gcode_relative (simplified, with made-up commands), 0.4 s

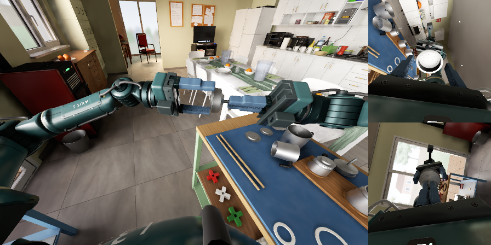R 385 -51 1171, -1 100 1, 43 1 -90, 6. L 385 11 1171, 0 -100 0, -40 -1 92, 81. Base. Head 11 39. Camera 114 16 1313, 77 15 -62, 19 -98 0

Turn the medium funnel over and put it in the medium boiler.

T1 G91 G1 X0.0 Y0.0 Z0.0 A0.0 B0.0 C0.0 S0.4
T2 G91 G1 X0.2 Y-1.4 Z-0.7 A0.0 B0.0 C0.4 S40.6
